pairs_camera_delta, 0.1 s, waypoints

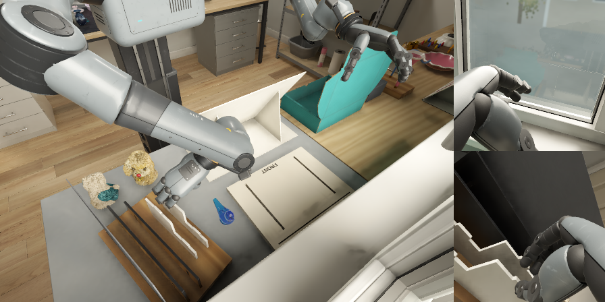R -133 118 600, -42 49 76, -65 42 -63, 17, tips 17 30 124, 25 64 125, 6 64 125, -14 64 121. L 344 -180 551, -10 99 -5, -89 -7 44, 96, tips 17 13 122, 29 -106 123, 6 -107 125, -18 -107 121. Base. Camera 665, 0 -68 -73

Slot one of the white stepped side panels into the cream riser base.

R: position x=+4 y=+8 z=+3 rotation rx=+0.0 ry=+0.3 rz=+0.1 grip=+1 thumb thumb_x=+0 thumb_y=-1 thumb_z=+0 index index_x=+0 index_y=+0 index_z=+0 middle middle_x=+0 middle_y=+0 middle_z=+0 ring ring_x=+0 ring_y=+0 ring_z=+0 | L: position x=+1 y=-1 z=+0 index index_x=+0 index_y=+0 index_z=+0 middle middle_x=+0 middle_y=+0 middle_z=+0 | base forward=+0 left=+0 turn_left=+0.0
